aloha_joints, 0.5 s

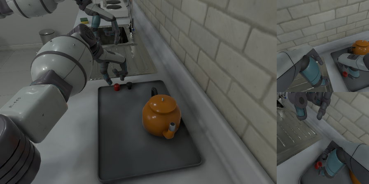R joints 133 -18 -89 56 62 -75 64, 805 433 62, 3 0 -100, 97 24 3, 23, tips 21 28 153, 22 88 154, 9 55 93. L joints -9 111 52 78 118 -61 6, 799 558 193, -1 -31 -95, -100 3 0, 32, tips 21 -22 153, 22 -94 154, 8 -54 93. Torso joints 291. Camera 729 -252 520, 20 76 -62, 96 -26 -1
[-0.155, 1.934, 0.915, 1.355, 2.060, -1.061, 0.099, 0.27, 0.021, -0.022, 0.153, 0.022, -0.094, 0.154, 0.008, -0.054, 0.093, 2.320, -0.313, -1.551, 0.980, 1.079, -1.306, 1.124, 0.19, 0.021, 0.028, 0.153, 0.022, 0.088, 0.154, 0.009, 0.055, 0.093, 0.291]

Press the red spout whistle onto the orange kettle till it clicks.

[-0.155, 1.935, 0.915, 1.355, 2.060, -1.061, 0.099, 0.10, 0.022, -0.029, 0.153, 0.023, -0.085, 0.155, 0.008, -0.055, 0.093, 2.284, -0.308, -1.566, 0.996, 1.047, -1.291, 1.145, 0.19, 0.021, 0.028, 0.153, 0.022, 0.088, 0.154, 0.009, 0.054, 0.092, 0.291]
